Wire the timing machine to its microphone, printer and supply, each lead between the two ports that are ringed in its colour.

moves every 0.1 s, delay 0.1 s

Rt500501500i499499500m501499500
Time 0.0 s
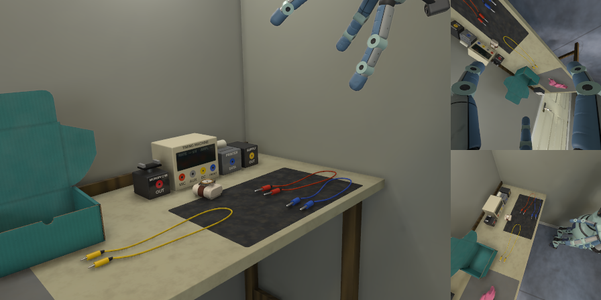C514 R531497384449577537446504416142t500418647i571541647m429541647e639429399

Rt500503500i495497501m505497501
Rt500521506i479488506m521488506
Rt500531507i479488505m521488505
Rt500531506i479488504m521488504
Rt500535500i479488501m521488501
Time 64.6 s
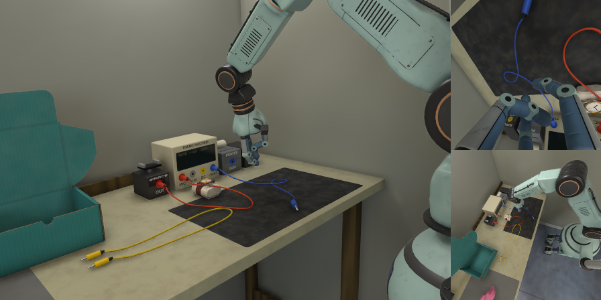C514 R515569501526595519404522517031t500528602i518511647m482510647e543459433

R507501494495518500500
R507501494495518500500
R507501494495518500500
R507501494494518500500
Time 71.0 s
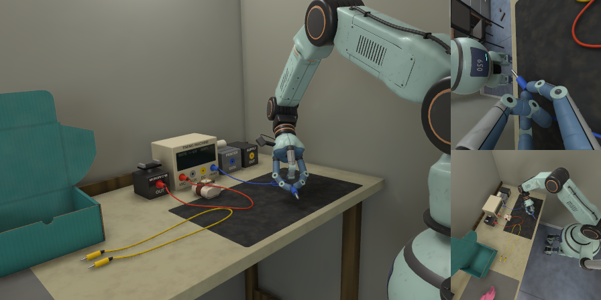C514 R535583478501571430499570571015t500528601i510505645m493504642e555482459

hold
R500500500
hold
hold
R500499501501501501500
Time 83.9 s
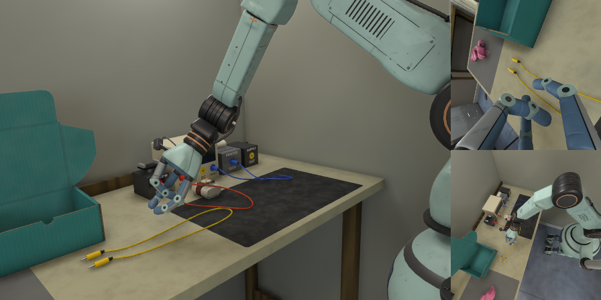C514 R449576434440571464562570536031t500528602i519511646m482511646e530462425

R489508476500490501500
R494504486500494501500
R497502493500497500500
hold
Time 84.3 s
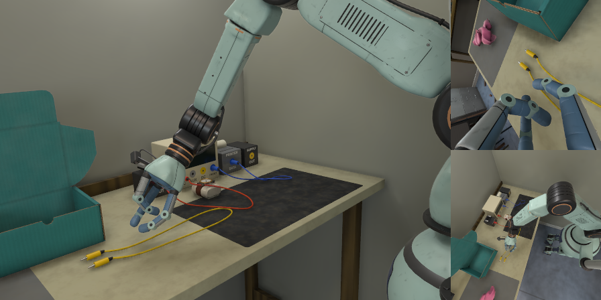C514 R444579422446571455554570546031t500528603i519511646m482511646e524466423

hold
hold
hold
hold
R495503498500499500500
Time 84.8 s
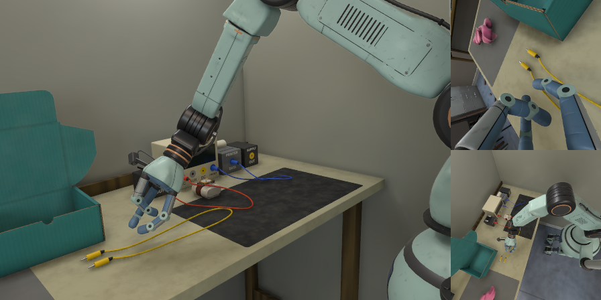C514 R444579422446571454554570546031t500528602i519511646m482511646e524466422

R489507494
R483512491500499501500
R479514489500499501500
R478514488500499500500
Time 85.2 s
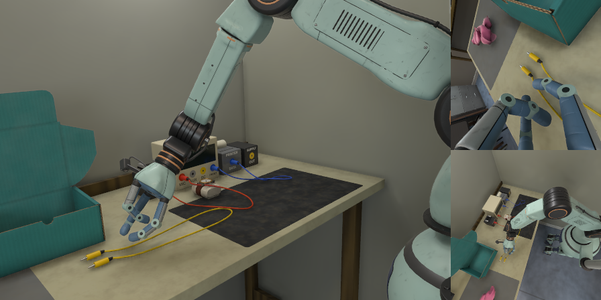C514 R438583419447571453553571547031t500528602i519511646m482511646e521470422

R480514488500499500500
R487513490
R495511493
R498510495
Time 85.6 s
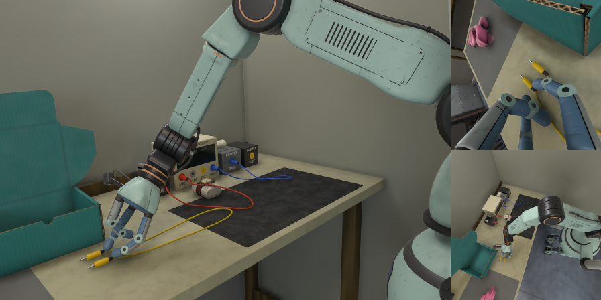C514 R431589415448571453553571548031t500528603i519511646m482511646e515477421

R500510497
R500509499
R500506500
hold
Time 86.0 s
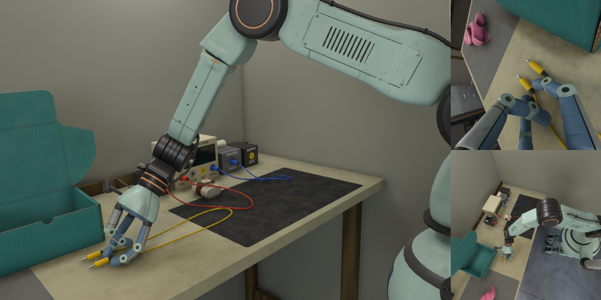C514 R431592414447571453552571548030t500528602i518510646m482509646e513479420

Ri500502502m500503501
Ri500504503m500505502
Ri500506503m500507502
R500503500499499500500i501508503m500509503
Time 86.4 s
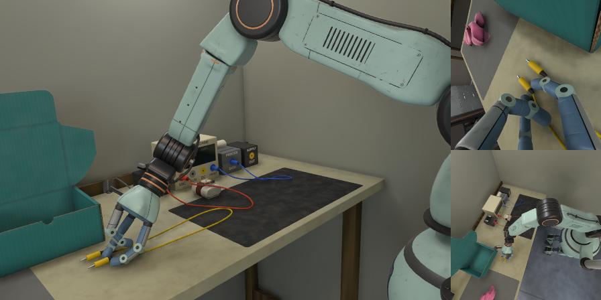C514 R431592414447571453552571547029t500528602i517508647m482509646e513480421

Ri502510502m500510502
hold
hold
Ri487493496m512494498
Ri484491493m516491493
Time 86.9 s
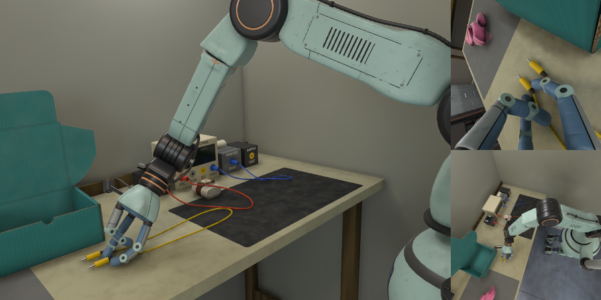C514 R431592414447570452552571547030t500528602i518510647m482510647e513480421

Rm514492494
Ri491495495m509495495
Ri491498496m509498496
Ri491498496m510497496
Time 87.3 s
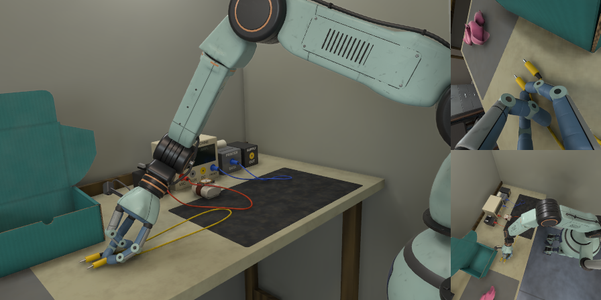C514 R431593414448570452552571547015t500528602i509502644m491503644e513481421

Rt500500499i490497496m511497496
Rt500500498i489497495m511496495
hold
Rm511497494
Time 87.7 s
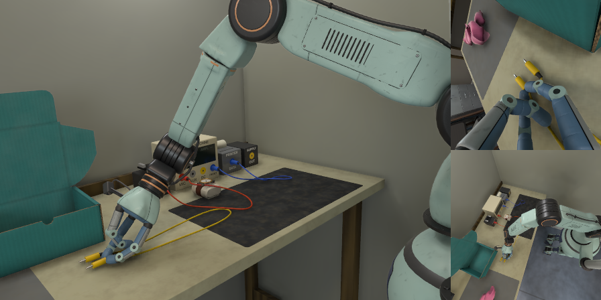C514 R431593414448570452552571547014t500528602i509501644m491501645e513481421

hold
hold
R500494500
R500488500
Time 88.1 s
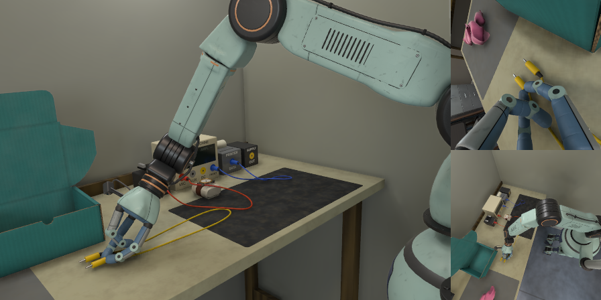C514 R431593414448570452552571547014t500528600i508501644m491501645e513481421

R500480500t500500501
R500475500
R500477500t500499498
R500484500t500499498
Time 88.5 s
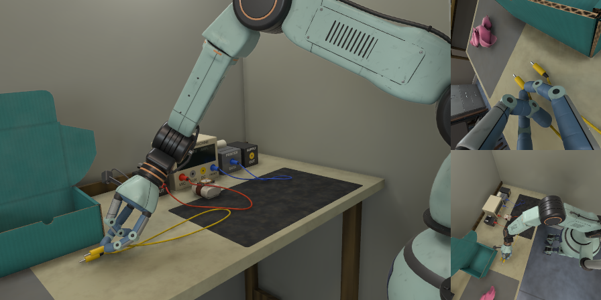C514 R431585414447570452552571547014t500528601i508501644m491501645e515475420

R500492500
hold
hold
R503499504500502500500
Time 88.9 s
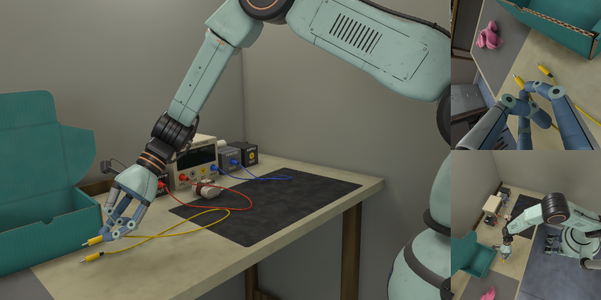C514 R431581414448570452552571547013t500527599i508501644m491501645e517472419

R508497509499505499500
R515495516498509499500
R520492522498512499500
R526491529497515498500
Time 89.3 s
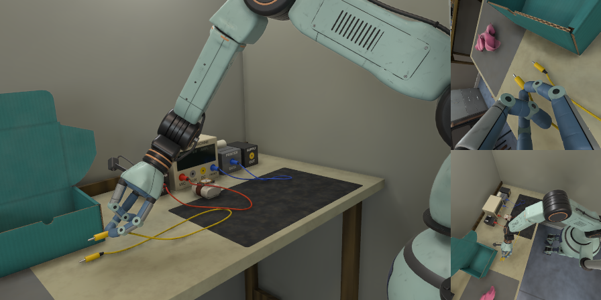C514 R434580418445570455556571542013t500527599i508501644m491501645e520470420

R530490532497517498500
R532489534497519498500
R532489534497519498500
R530491534498518498500
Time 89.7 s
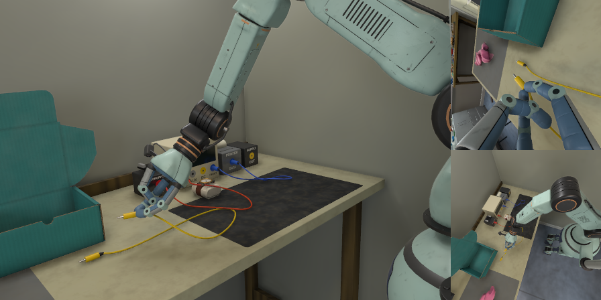C514 R447575431436570467566571523013t500527599i508501644m491501645e529461423

R530493535499519498500
R529495535499519499500
R529496537499519499500
R528497538499519499500
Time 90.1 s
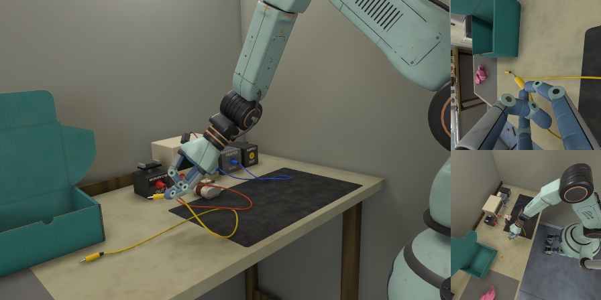C514 R460572446431570484571571502013t500527599i508501644m491501645e539455425

R528498539499519499500
R528499539500519499500
R528498540500519499500
R529498540500519499500
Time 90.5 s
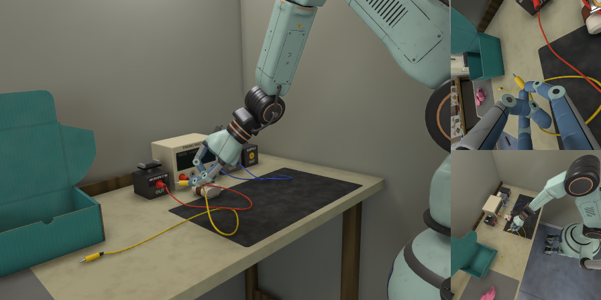C514 R473571463429571503569570481013t500527599i508501644m491501645e546452427

R528498540500519499500
R526499542501519499500
R522502544501518500500
R515506547501517500500
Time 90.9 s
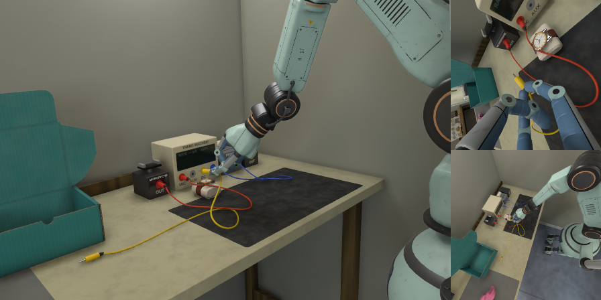C514 R485570481434571522562569462013t500527599i508501644m491501645e551451429

R507509549501516501500
R498513550502515502500
R492517547502514502500
R488519540501512501500
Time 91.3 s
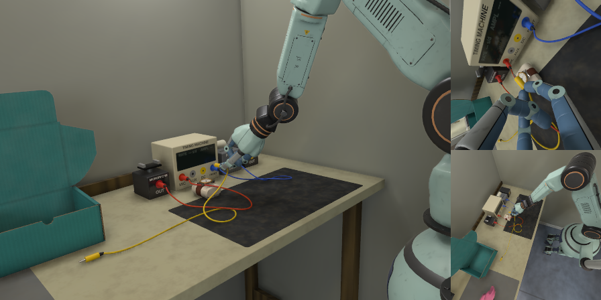C514 R490574502439570538550570450013t500527599i508501644m491501645e550457437

R487519532501509501500
R489516521500506501500
R491511511500503501500
R495505505
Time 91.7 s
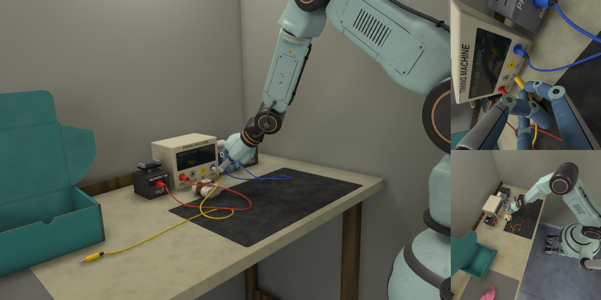C514 R486582516444569546542571443013t500527599i508501644m491501645e546467444

hold
hold
hold
hold
hold
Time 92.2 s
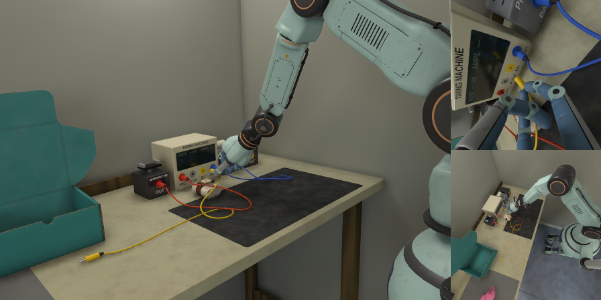C514 R485584518444569547541572443013t500527599i508501644m491501645e545469445

hold
hold
R499501502500501500500
R497501504
R495502506501501501500
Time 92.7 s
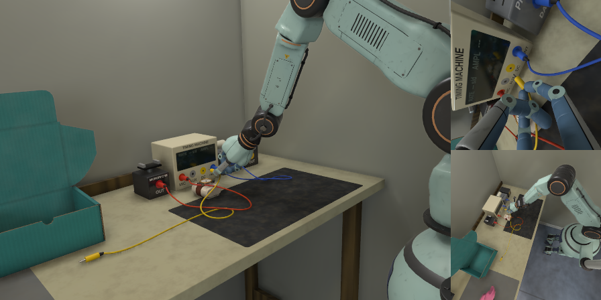C514 R485584518445569547541572443013t500527599i508501644m491501645e545469445

R494502507
R494503506
R494503504
R494502502
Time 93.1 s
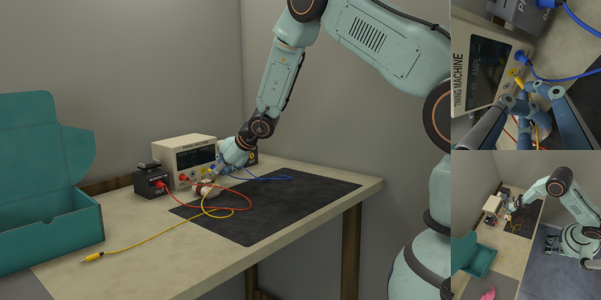C514 R483585521445568548540572443013t500527599i508501644m491501645e543471446

R495502502
R496502502
R496501503
R496500503
